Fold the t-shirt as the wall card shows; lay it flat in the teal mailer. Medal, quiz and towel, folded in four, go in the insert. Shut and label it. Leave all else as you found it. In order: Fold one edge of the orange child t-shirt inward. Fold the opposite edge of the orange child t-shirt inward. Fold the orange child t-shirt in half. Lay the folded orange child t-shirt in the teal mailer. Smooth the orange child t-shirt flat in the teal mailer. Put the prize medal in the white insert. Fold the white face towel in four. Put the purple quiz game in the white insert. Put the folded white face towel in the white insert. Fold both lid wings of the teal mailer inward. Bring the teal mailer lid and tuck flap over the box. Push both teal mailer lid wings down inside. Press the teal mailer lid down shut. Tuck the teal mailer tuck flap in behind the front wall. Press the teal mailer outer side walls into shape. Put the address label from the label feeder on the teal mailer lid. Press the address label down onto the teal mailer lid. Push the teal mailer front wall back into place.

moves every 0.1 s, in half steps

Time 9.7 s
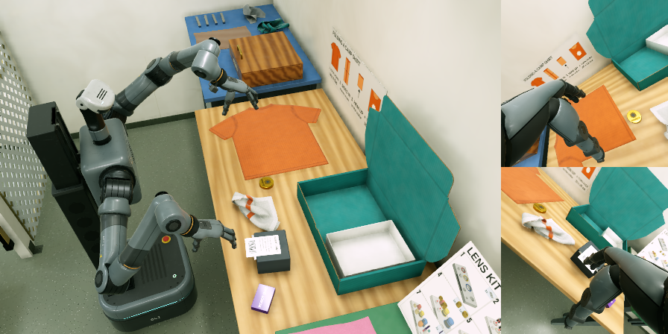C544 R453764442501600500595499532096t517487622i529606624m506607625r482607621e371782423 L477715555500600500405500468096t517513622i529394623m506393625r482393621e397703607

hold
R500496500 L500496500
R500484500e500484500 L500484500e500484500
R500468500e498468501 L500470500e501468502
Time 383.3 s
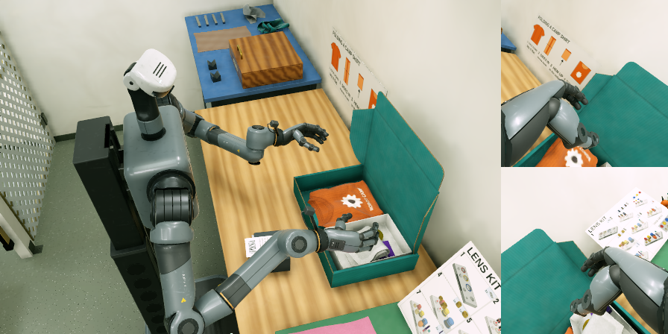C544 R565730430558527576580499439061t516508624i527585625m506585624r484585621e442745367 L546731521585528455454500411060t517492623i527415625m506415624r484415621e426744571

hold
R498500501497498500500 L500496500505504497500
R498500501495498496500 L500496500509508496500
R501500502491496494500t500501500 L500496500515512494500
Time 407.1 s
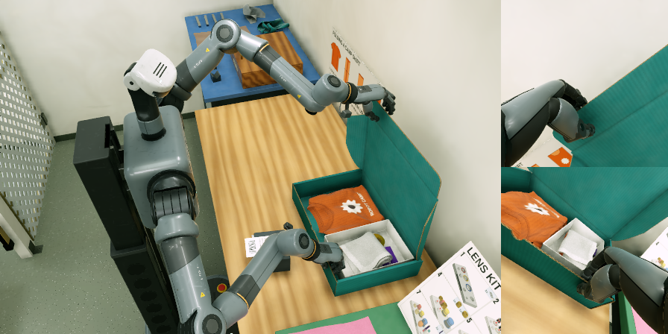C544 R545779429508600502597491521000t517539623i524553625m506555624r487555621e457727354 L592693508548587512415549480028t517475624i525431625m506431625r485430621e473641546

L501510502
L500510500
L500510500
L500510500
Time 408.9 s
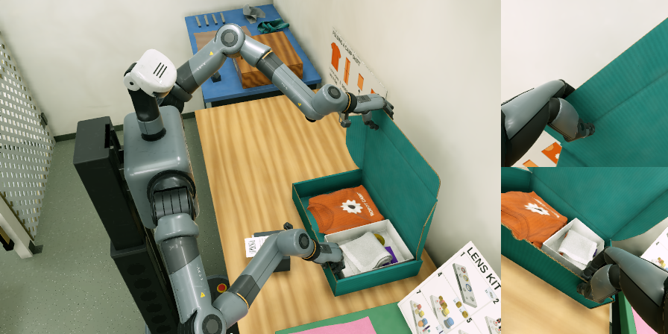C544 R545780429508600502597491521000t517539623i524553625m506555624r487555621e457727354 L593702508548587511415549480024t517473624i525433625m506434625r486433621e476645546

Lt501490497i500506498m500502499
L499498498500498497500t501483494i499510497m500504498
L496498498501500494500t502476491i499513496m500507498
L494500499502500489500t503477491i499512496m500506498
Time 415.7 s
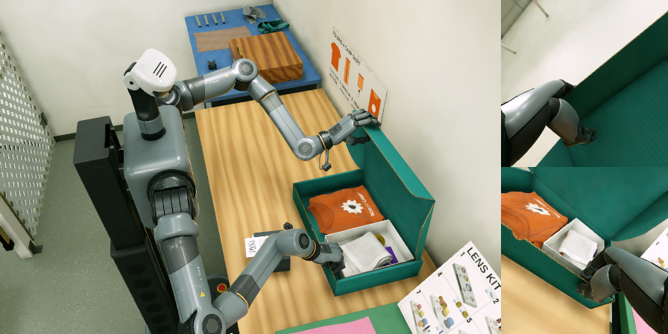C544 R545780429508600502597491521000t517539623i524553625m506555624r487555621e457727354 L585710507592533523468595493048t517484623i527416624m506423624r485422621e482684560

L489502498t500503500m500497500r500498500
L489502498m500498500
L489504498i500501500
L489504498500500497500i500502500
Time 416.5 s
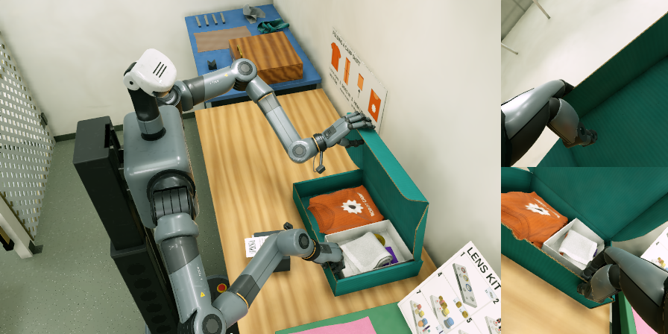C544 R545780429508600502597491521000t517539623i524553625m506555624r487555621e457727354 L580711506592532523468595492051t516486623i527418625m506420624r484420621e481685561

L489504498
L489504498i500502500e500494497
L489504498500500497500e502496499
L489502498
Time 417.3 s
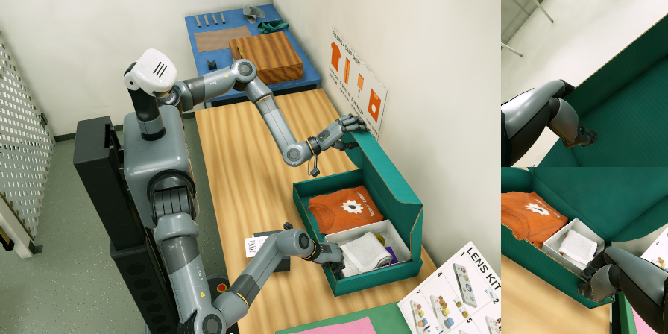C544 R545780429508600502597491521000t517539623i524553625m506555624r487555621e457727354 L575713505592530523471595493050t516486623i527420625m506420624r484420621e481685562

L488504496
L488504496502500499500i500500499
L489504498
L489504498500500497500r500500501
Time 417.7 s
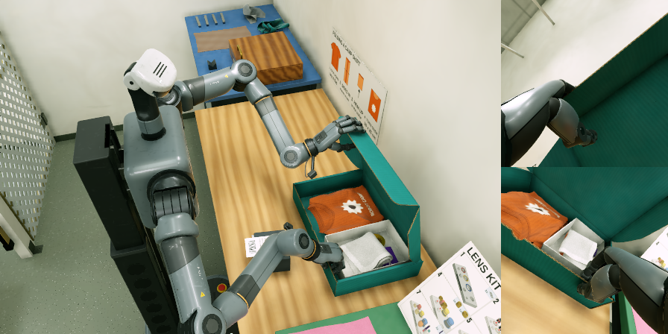C544 R545780429508600502597491521000t517539623i524553625m506555624r487555621e457727354 L573714504593529523472596494051t516486623i527419624m506419624r484419621e480686562

L489504498
L489504498
L489504498r500501500
L489504498500500497500i500500501
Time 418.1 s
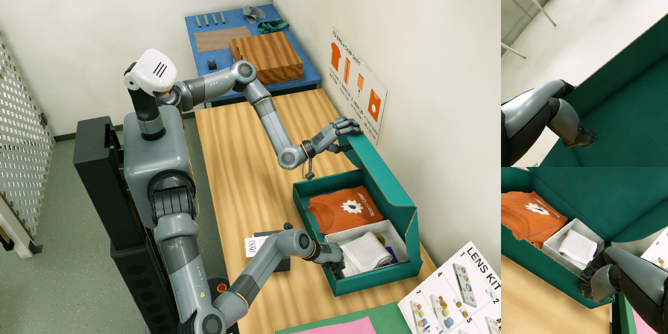C544 R545780429508600502597491521000t517539623i524553625m506555624r487555621e457727354 L571715504593528523473596494051t516486623i527419624m506419625r484419621e480687562

L488504496
L488504496m500502500r500502500
L489504498i500501500e505498497
L489504498500500497500r500502499
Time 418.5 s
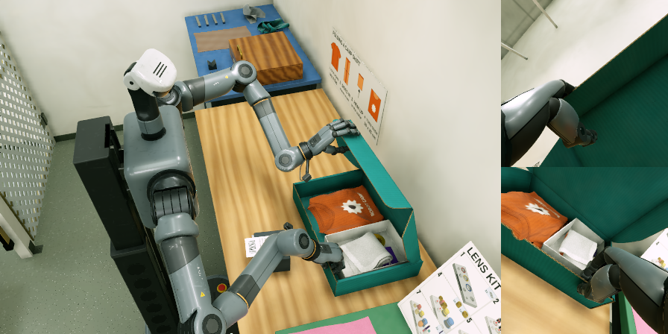C544 R545780429508600502597491521000t517539623i524553625m506555624r487555621e457727354 L569715503593527523473596494051t516486623i527419625m506419625r484419621e480687562

L489504498
L489506498i500501500m500502500
L489506498
L489506498500500497500
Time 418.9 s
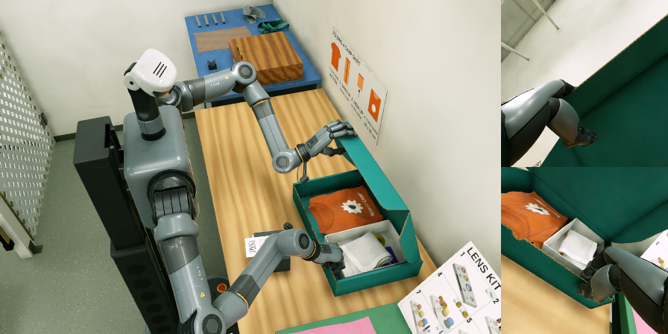C544 R545780429508600502597491521000t517539623i524553625m506555624r487555621e457727354 L566716503594526523475597494051t516486623i527419625m506419625r484420621e480688562

L489506498
L489506498
L489506498502498499500
L490506500m500502499
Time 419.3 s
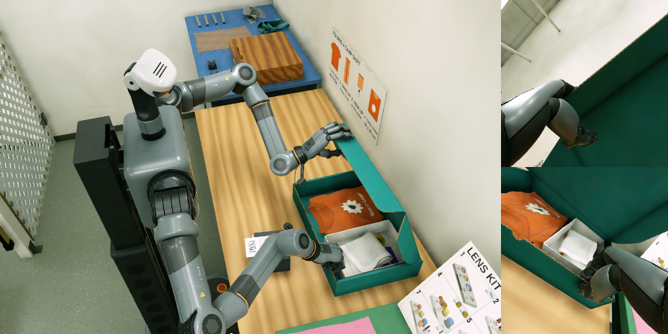C544 R545780429508600502597491521000t517539623i524553625m506555624r487555621e457727354 L564718502594524524476597495051t516486623i527419625m506420625r484420621e480689562

L490506500499500498500
L490506500499500498500r500502500
L490506500
L489506498502500499500
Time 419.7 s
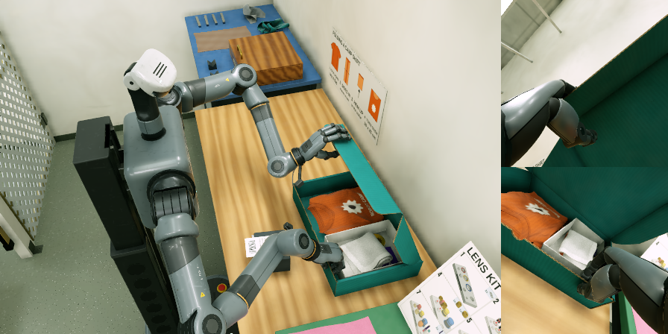C544 R545780429508600502597491521000t517539623i524553625m506555624r487555621e457727354 L562719502594524524477597495051t516486623i527419625m506420624r484420621e480690562

L490506500
L494504499499500498500m500503500
Lr500502500
hold
Li500502499
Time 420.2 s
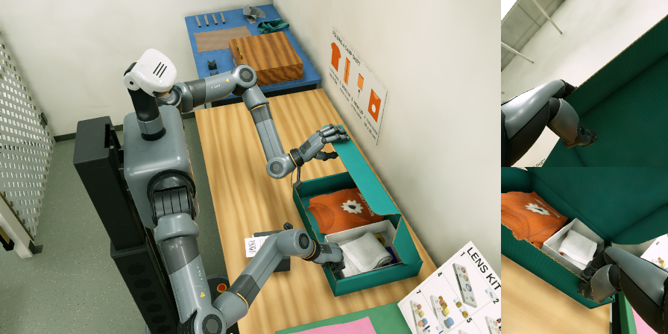C544 R545780429508600502597491521000t517539623i524553625m506555624r487555621e457727354 L561719501594523524478597495051t516486623i527419625m506419625r484419621e480691562

L496502501
L493504500
L490506500
L489506498m500504499e502502496
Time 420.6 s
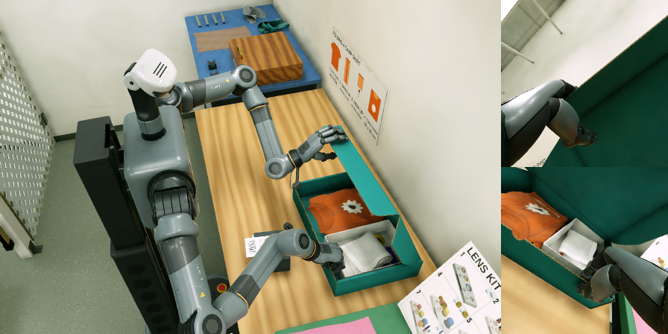C544 R545780429508600502597491521000t517539623i524553625m506555624r487555621e457727354 L560720501594523524478597495051t516486623i527419624m506419625r484419621e480691562

L489506498e502502496
L489506498499500498500i500502500e502504496
Rt504516494i499489495m500497499 L486508498e502506496
L486508498i500502501
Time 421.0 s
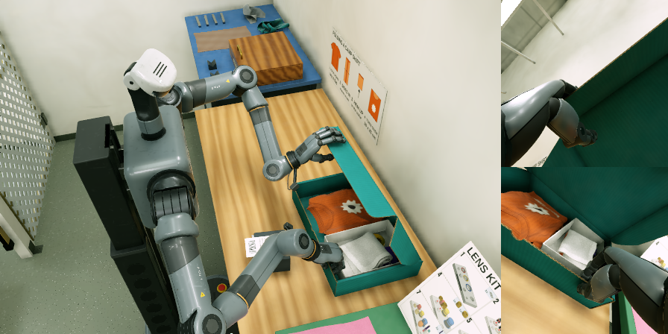C544 R545780429508600502597491521000t517539623i524553625m506555624r487555621e457726354 L558721501595522524479598495051t516486623i527419624m506419625r484419621e480691562

L489508498r500503500
L489510498502500499500m500505499
L488510496
L488512496499500498500m500506499
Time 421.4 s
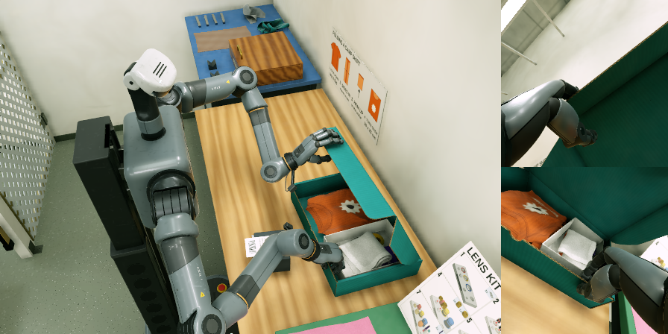C544 R545780429508600502597491521000t517539623i524553624m506555624r487555621e457726354 L556722500595521524480598495052t516486623i527418625m506418625r484419621e480692562

L488512496e497518502
L488512496500500500500i500504499r500504499e495522503
L488512496m500507498e495520503
L488514496500500500500m500508498r500504499
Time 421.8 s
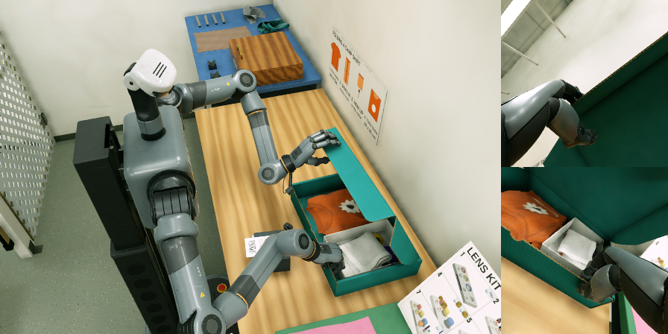C544 R545780428508600502597491521000t517539623i524553624m506555624r487555621e457727354 L553723500595520524481598495052t516486623i527418625m506418625r484419621e480695562

L489514498r500504500
L490512500500500497500i500504500
L489514498i500505500m500508499e497518500
L490514500e494524502
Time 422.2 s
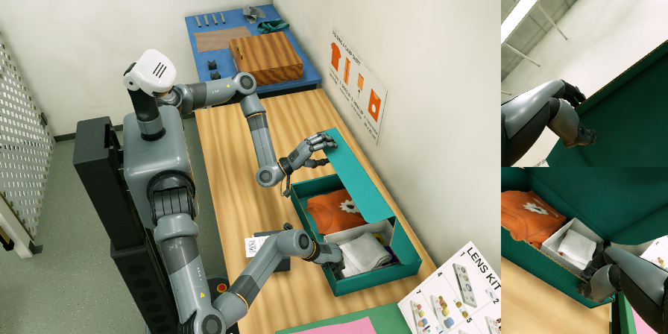C544 R545780428508600502597491521000t517539623i524553624m506555624r487555621e457727354 L552724499595518524482598496051t516486623i527419625m506419624r484420621e479698562

L490514500m500508499
L490512500500500500500
L490514500
L493514500500500500500r500502499e494518502
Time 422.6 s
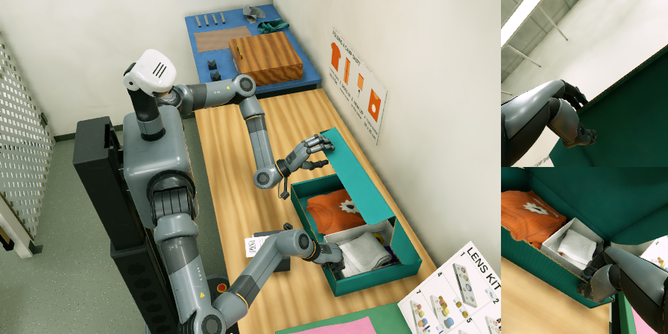C544 R545780428508600502597491521000t517539623i524553624m506555624r487555621e457727354 L549726499596518524483598496050t516486623i527420625m506420625r485421621e479700562

L493514500e494520502
L491514501500500500500e496516501
L493512500r500501500e496514501
L493512500499500498500i500503500r500499500e496514501
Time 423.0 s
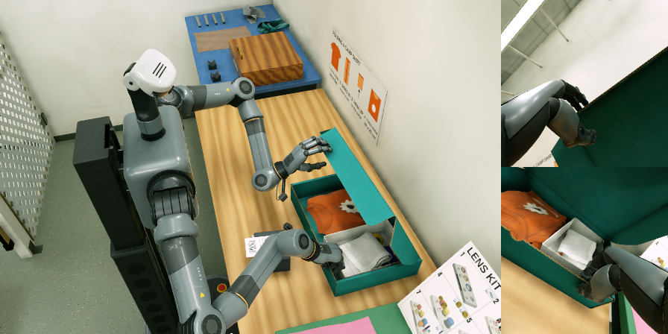C544 R545780429508600502597491521000t517539623i524553624m506555624r487555621e457727354 L548728498596517524484599496050t516486623i527420625m506420625r485422620e477703563

L493514500m500507498e494520499
L493514500500500500500
L493514500r500499500
L493514500500500500500i500502500
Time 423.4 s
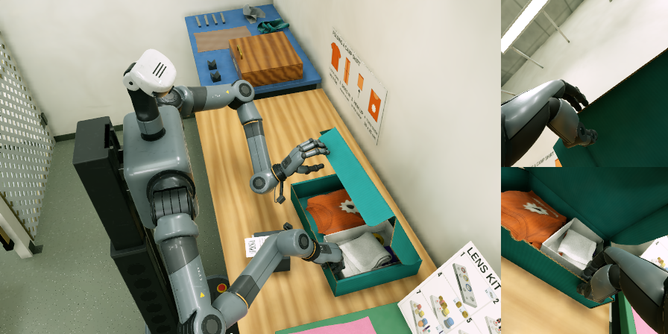C544 R545780429508600502597491521000t517539623i524553624m506555624r487555621e457727354 L545730498596515524485599496050t516486623i527420625m506420624r485421620e477706563

Ri499490496m500496498 L493512500e494518499
L496512501500500500500e493520500
L496512501500500500500e493516500
L493512500i500501500e494514499
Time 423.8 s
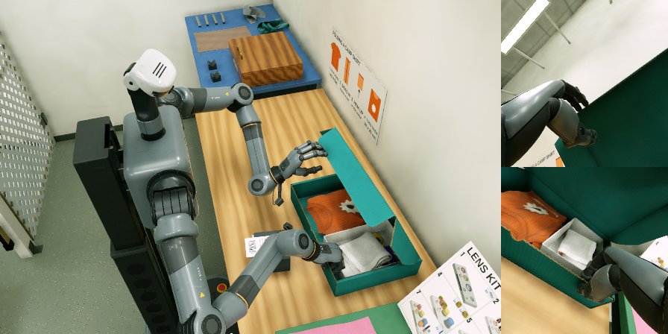C544 R545780429508600502597491521000t517539623i524553624m506554624r487555621e457727354 L544732497596514524486599496050t516486623i527420625m506420624r484420620e476709563

L494512502500500500500m500506499e494514499
L494514502e494514499
L494512502500500497500i500499500e494514499
L496510501m500501500e494514499
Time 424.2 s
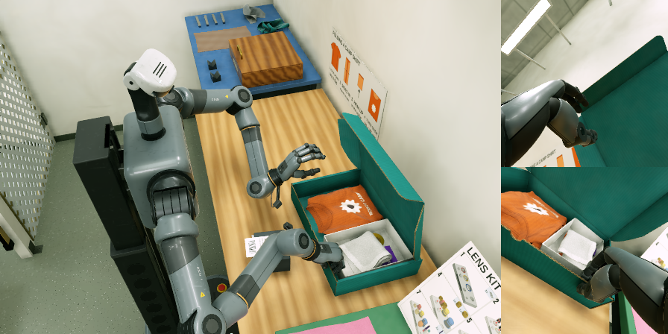C544 R545779429508600502597491521000t517539623i524553624m506554624r487555621e457726354 L542734497596513524487599497047t516486623i527420625m506426623r484420620e474712563

L494508499m500496501e494514499
L492508499m500495501e494512499
L492508499m500496501e494512499
L492508499500500497500e496512498
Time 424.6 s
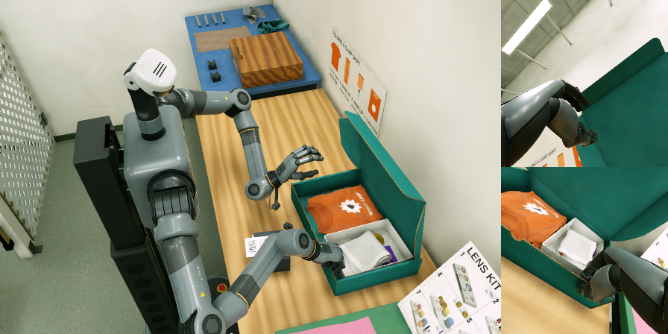C544 R545779429508600502597491521000t517539623i524553625m506554624r487555621e457726354 L541736497596513524488599497050t516486623i527420625m506420625r484420620e473715563

L493508497e496512498
L493508497e494512499
L493508500e494512499
L493510500e494512499
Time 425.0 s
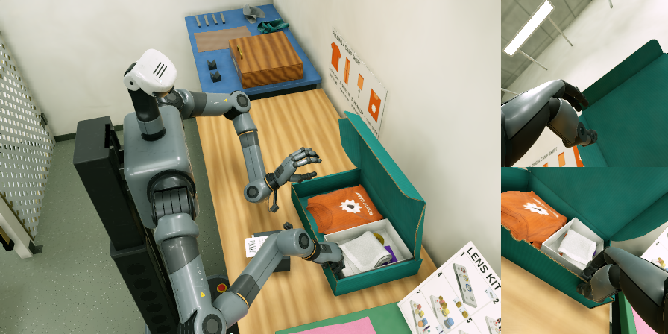C544 R545779429508600502597491521000t517539623i524553625m506554624r487555621e457727354 L539738497596512524489599497050t516486623i527420625m506420625r484420620e472717562

L493508500500500497500e493514497
L494506499
hold
hold
L499498498r500499501
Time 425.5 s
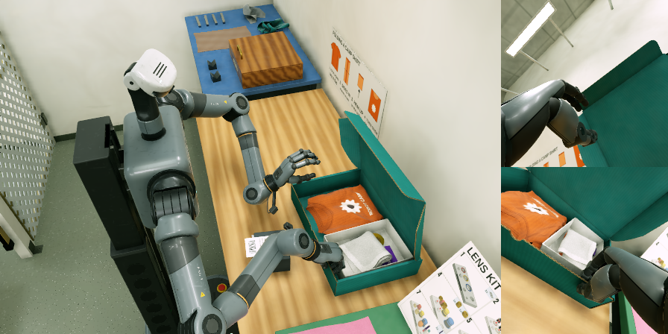C544 R545779429508600502597491521000t518539623i524553625m506554624r487555621e457727354 L538739497597511524490599497050t516486623i527420625m506420625r484420620e471719562

L498490497499500506500t500501500i500499500m500499500r500498501
Rt502516494i499491496 L497478492498502511500t500503500i500498500m500497500r500497500e490498514
L495464486497506517500t500504500i500497500m500496500r500497500e483498524
L493452480495510523500t500502500m500498500r500498500e481492528
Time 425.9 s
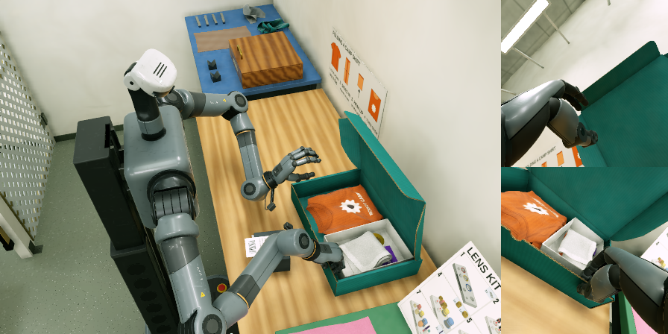C544 R545780429508600502597491521000t517539623i524553624m506554624r487555621e457727354 L538735495596519522482598496055t516489623i527418625m506417625r484417621e469719565

L495442479494510529500t500505500i500495500m500495500r500495500
L499436474495512531500t500502500i500498500m500498500r500498500
L504434470496512532500t500507500i501494500m500494500r499494500
L506434471494512533500t500502500i500498500m500498500r500498500e512464506
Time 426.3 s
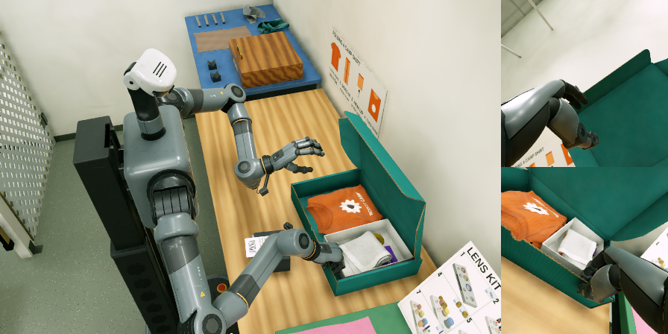C544 R545779429508600502597491521000t517539623i524553624m506555624r487556621e457726354 L538724490591539514462592495061t516492623i527415625m506414625r484414621e468713569

L512432469495512535500t501507500i501493500m500493500r499494500e518460502
L517432466497512534500t501502500i500498500m500498500r500498500e524458493
L525432465498512536500t500507500i501493500m500493500r499493500e527456486
L532432462498512536500t500503500i500498500m500498500r500497500e531456478
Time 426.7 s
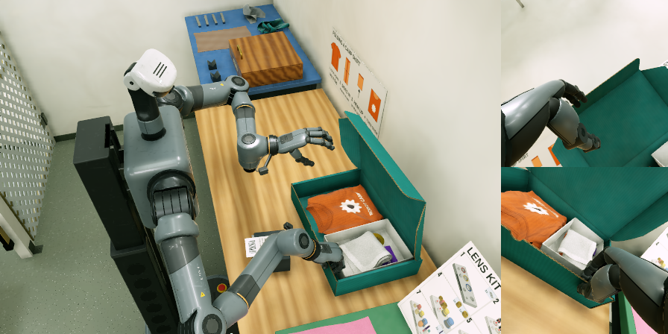C544 R545779429508600502597491521000t517539623i524553624m506555624r487556621e457727354 L542708482576565504435576497074t517498624i528408625m506408625r483408621e473704568

L536436465500512534500t500507500i501493500m500493500r499493500e531454475
L540444467502512533500t500503500i500497500m500497500r500497500e531454471
L544456469500512532500t500507500i501493500m500493500r499493500e528460468
L550468474500510532500t500503500i500497500m500497500r500497500e526464467
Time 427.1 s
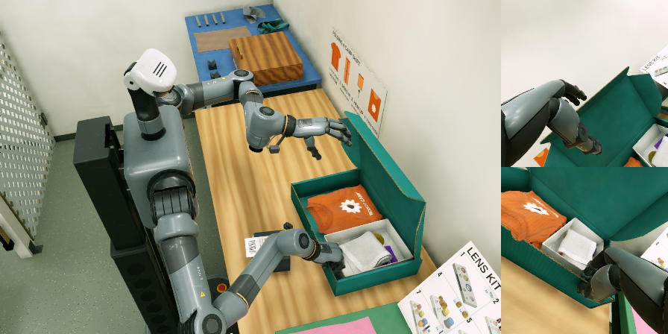C544 R545779429508600502597491521000t517539623i524553624m506555624r487556621e457727354 L548698474560580499420560503086t517504624i528402625m506402625r483402621e480694562

L561478479502510530500t500505499i500496499m500495499r500495500e527462462
L572484481502510530500t500502500
L583488485502510528500t500503499i500497499m500496499r500497500
L591490490503508525500t500501500i500499500m500499500r500499499
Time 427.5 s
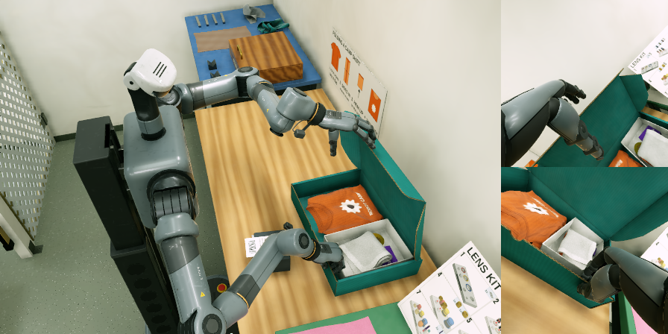C544 R545779429508600502597491521000t517539623i524553624m506555624r487556621e457727354 L562693469539592496409539511096t516510623i529397624m506397624r482397622e486687553

L589494498502506520500t501501500i500499500m500499501r500499499
L584500504500504514500r500499500
L573522510t500501500m500499500
L562544515
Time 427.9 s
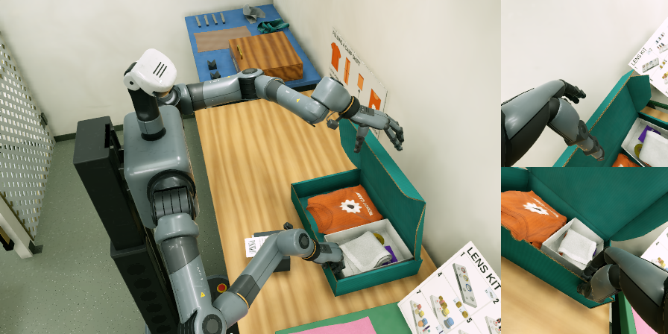C544 R545779429508600502597491521000t517539623i524553624m506555624r487556621e457727354 L581693468525597495405525516096t517511622i529396624m506395625r482395621e490683541

L540564515502498499500e503522493
L520572511e498530504
L506568505e497534507
L501560502e496528508
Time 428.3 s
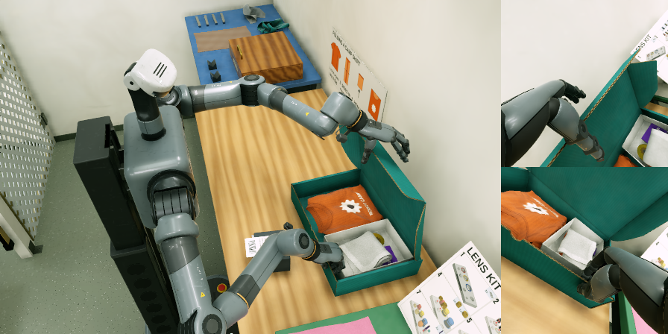C544 R545779429508600502597491521000t517539623i524553624m506555624r487556621e457727354 L587707470525597496405525516096t517511622i529396624m506395624r482395621e490689541

L500546500
L498528501
L498516501
hold
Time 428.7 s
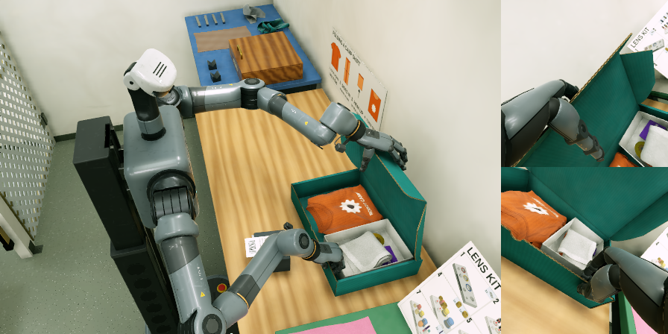C544 R545779429508600502597491521000t517539623i524553624m506555624r487556621e457726354 L587714470526597496405526516096t517511622i529395624m506395624r482395621e489692542

hold
hold
L497502500
L493502497500498500500t500499500
L490504497
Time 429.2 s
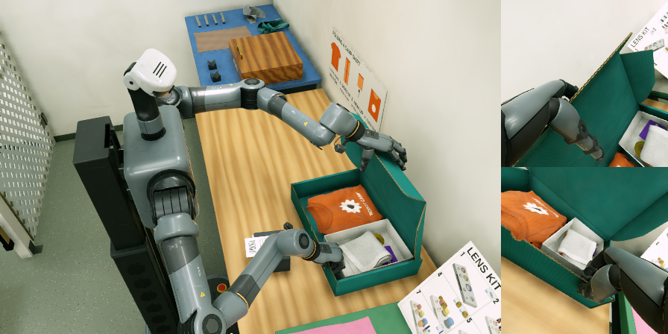C544 R545779429508600502597491521000t517539623i524553624m506555624r487556621e457726354 L586714470526597496405526515096t517512622i529395624m506395624r482395621e489692542

L489506498500498500500
L489506498
L490506497498498501500i500502501
L490506497498496501500
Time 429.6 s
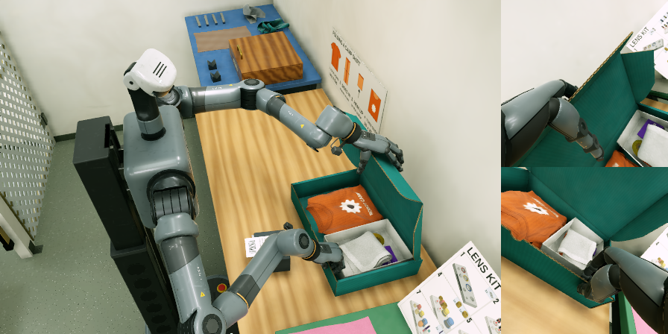C544 R545779429508600502597491521000t517539623i524553624m506555624r487556621e457726354 L584715470526596496405527513096t517511622i529394623m506395624r482395621e489693543

L490506497i500503501
L490506497502498499500i500503501
L489506498t500500499
L489506498500498500500
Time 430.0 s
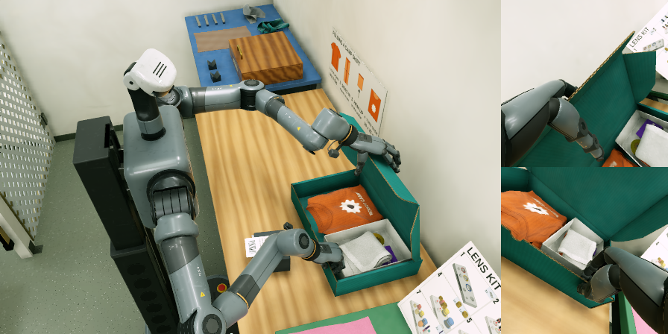C544 R545779429508600502597491521000t517539623i524553624m506555624r487556621e457726354 L582716469528596497405528512096t517511622i529396624m506395624r482395621e488694544

L490506497500496500500t500501499
L490508497t500503498
Rt504516495r500497499 L489508495501498502500t500504498
L488508496501498502500t500503499
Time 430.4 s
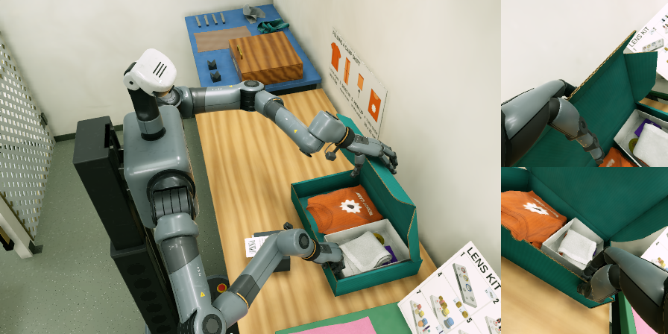C544 R545779429508600502597491521000t517539623i524553624m506555624r487556621e457726354 L580717468528596497405528510096t517513620i529396624m506395624r482395621e488695544

L490508497500496500500
L490508497
L489508495501498502500
L490508497501498502500
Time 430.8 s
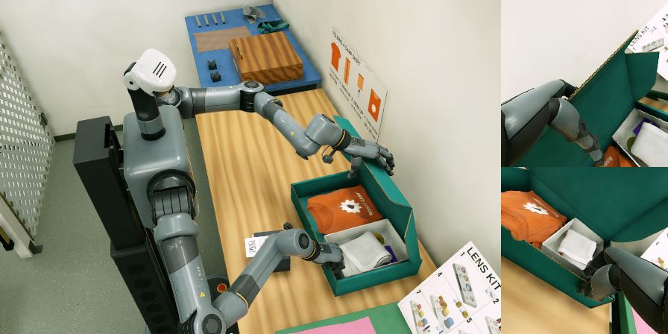C544 R545779429508600502597491521000t517539624i524553624m506555624r487556621e457726354 L577718467529596497405529507096t517515620i529397624m506395624r482395621e488696544

L490508497500498500500i500499500
L489508495500498500500
L489508495501496502500
L490508497i500501500
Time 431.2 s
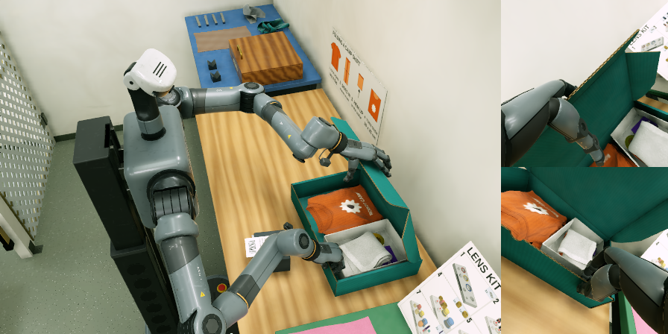C544 R545780429508600502597492521000t517539624i524553624m506555624r487556621e457726354 L575719466529596498405529505096t517516620i529395624m506395624r482395621e488698544

L489506495500498500500
L489506495500498500500i500502501
L490506497500498500500t500499501
L490506497502498499500t500498502
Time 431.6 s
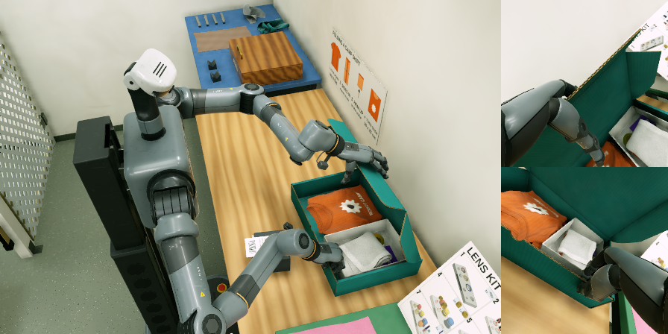C544 R545779429508600502597491521000t517539624i524553624m506555624r487556621e457726354 L573720466530595498405530503096t517515620i529394624m506395624r482395621e487699544

L490506497502496499500t500497501
L490508497
L490508497500498500500i500503501
L490508497500498500500t500499500
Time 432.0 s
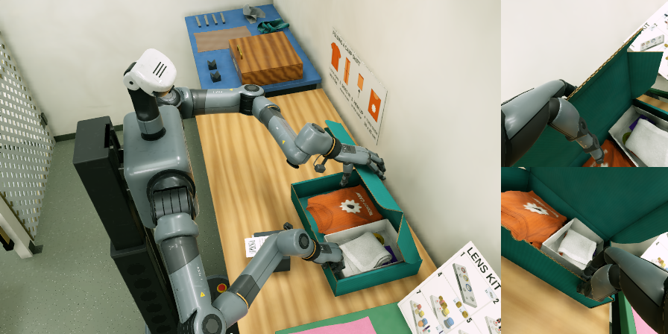C544 R545779429508600502597491521000t517539624i524553624m506555624r487556621e457726354 L571721465531595499405531501096t517513621i529395624m506395624r482395621e487700544

L489510495t500502499i500503501
L489510495501496502500t500503499i500503501e500498500
L490510497
L490508497501498502500
